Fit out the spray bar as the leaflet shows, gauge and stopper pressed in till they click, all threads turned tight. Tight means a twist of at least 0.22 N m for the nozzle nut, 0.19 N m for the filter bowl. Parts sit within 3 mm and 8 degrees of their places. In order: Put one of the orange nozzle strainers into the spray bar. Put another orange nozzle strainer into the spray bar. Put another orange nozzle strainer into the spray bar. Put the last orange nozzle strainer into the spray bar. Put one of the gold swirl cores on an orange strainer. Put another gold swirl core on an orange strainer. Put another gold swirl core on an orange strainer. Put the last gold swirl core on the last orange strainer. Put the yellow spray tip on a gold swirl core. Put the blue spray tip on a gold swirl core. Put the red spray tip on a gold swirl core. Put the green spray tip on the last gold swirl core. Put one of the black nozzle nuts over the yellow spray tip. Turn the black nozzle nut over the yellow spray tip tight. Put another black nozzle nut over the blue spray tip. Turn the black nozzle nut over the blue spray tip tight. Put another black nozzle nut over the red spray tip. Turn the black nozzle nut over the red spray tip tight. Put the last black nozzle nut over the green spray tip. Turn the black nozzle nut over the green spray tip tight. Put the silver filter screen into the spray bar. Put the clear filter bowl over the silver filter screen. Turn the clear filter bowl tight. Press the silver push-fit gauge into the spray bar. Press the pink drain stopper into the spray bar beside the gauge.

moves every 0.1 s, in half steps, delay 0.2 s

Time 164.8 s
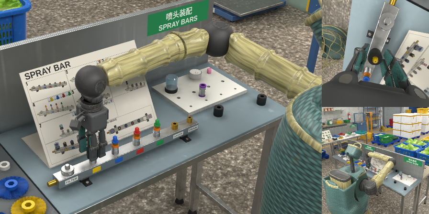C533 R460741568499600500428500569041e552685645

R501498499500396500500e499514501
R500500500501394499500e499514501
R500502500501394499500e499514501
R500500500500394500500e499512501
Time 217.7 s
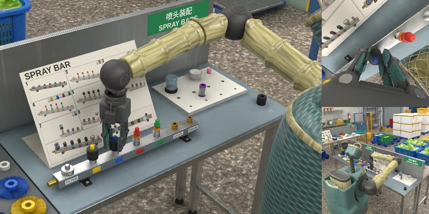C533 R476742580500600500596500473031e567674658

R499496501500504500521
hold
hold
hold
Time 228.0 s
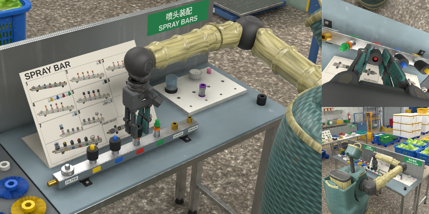C533 R492739593500600500421500438030e581690672

R500506500
hold
hold
R500506500500526500500
R500506500500556500500e499496499
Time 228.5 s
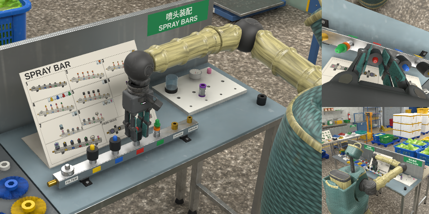C533 R492741593500600500421500438030e581692672

R500506500500580500500
R500506500500594500500e503490500
R501506501500602500500e503492500
R501506501500604500500e503490500
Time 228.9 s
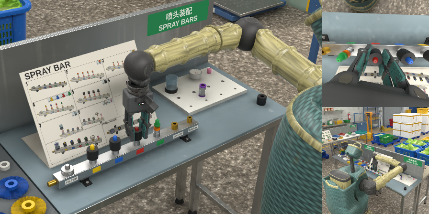C533 R491741593500600500405500469030e581690672

R501506501500602500500e503486500
R501506501499602501500e501490499
R501506501499604501500e501488499
R501506501499604501500e504482498
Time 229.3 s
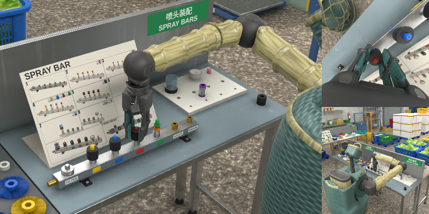C533 R491741593500600500409500542030e582687671

R501506501500602500500e506482500
R503506500500602500500e501488499
R503506500501602501500e503486500
R503504500501604501500e504480498
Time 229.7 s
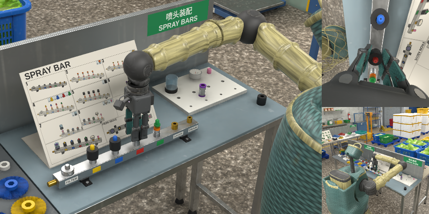C533 R491741593500600500463500593030e582683671

R503504500499604501500e503484497
R503504500500604500500e503480497
R503504500500602500500e503480497
R503504500499602501500e504478496
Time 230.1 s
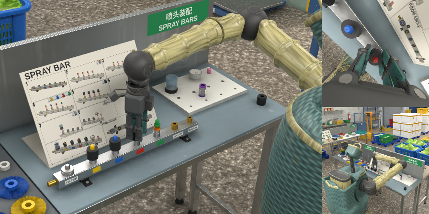C533 R491741593500600500537500593030e583680671

R501504499500602500500e504476496
R501504499499602501500e504478496
R501504499500604503500e504476496
R501504499500598503500e504478496
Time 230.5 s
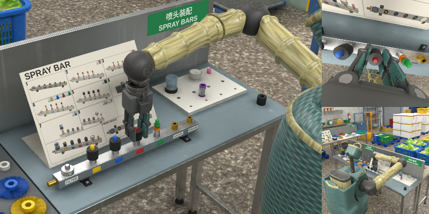C533 R491741593500600500590500543030e583674669

R501504499499570501500
R501504499499540501500
R501504499501518501500
hold
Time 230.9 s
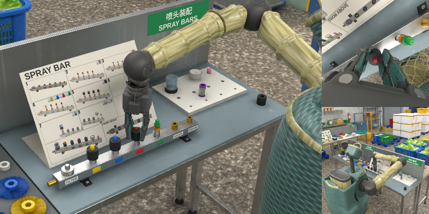C533 R491741593501600500598499478030e583670668

hold
R501504499499500501511
Re502508504
R500502500501500501500
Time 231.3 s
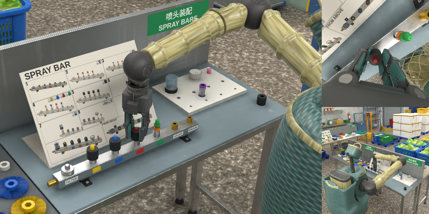C533 R491741593501600500596500471030e583668668

hold
R500498500500496500500
R500500500500474500500e500508503
R500500500500446500500e499516504
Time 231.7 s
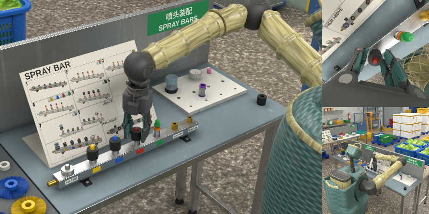C533 R492742593500600500596500471041e584669668

R500500497500420500500e498524506
R499500499500402500500e498524506
R500500500501396499500e498524506
R500500500501396499500e498524506
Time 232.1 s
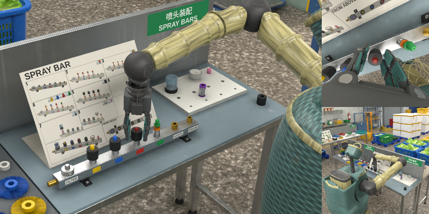C533 R492741593500600500600500507041e583672669

R501502499501394499500e498526506
R500500500500394500500e496526504
R500500500500394500500e499522504
R500500500500394500500e497522503
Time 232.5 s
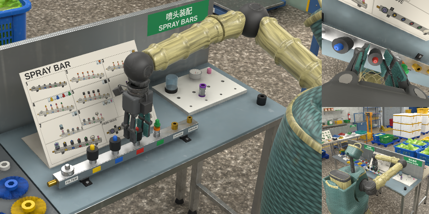C533 R492742593500600500566500575041e583678670

R500500500501394499500e497520503
R500500500501396499500e496518502
R500500497500394500500e496520502
R499500499500394500500e500516503
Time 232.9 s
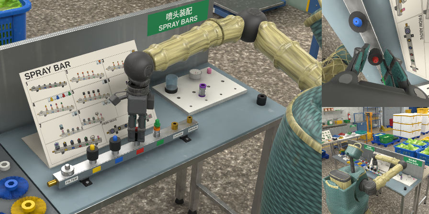C533 R492741593500600500493500600041e582682671

R500500500500394500500e499516501
R500500500501396499500e500516503
R500500500501396501500e499514501
R501500499500394500500e500516503
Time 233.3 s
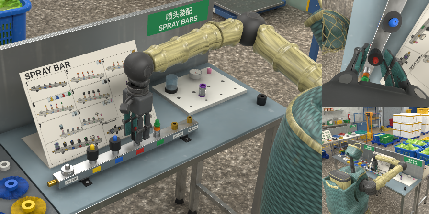C533 R492742593500600500424500565041e582686672

R500498500501394499500e499514501
R500500500501394499500e499514501
R499500499500394500500e499514501
R501500499500394500500e497516500
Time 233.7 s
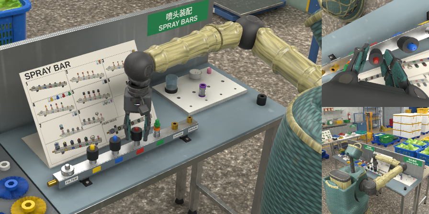C533 R492741593500600500400500493041e582689672

R501500499501396499500e499514501
R500500500501396499500e497514500
R499500499500394500500e496516499
R499502499500394500500e497516500
